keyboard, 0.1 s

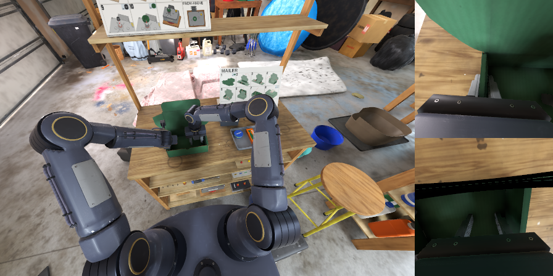R -66 666 497, 0 100 1, 98 0 18, 50. L -233 659 496, -18 81 56, 98 10 17, 17. Base. Head -12 52. Camera 1561, 0 78 62, 100 0 0

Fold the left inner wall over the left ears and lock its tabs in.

R> x1 L> x2
